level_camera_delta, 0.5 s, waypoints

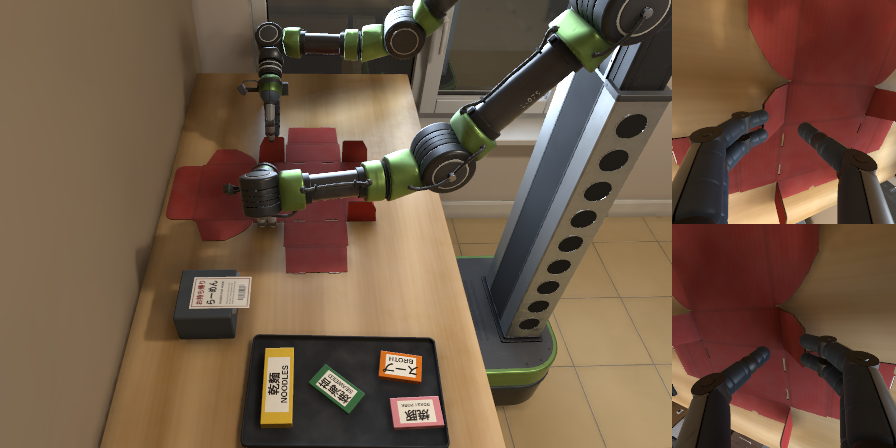R -142 853 1158, 1 93 -36, -4 36 93, 32, tips 0 -24 146, 12 25 146, -12 25 146. L -126 851 870, -3 93 37, -5 -37 93, 32, tips 0 24 145, 12 -25 147, -12 -25 146. Base. Camera 928, 2 72 70, 100 -3 0

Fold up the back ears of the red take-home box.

R503487446494500500492t500500500i500492500m500493500 L497487553506500500491t500500500i500508499m500508499 B500500500
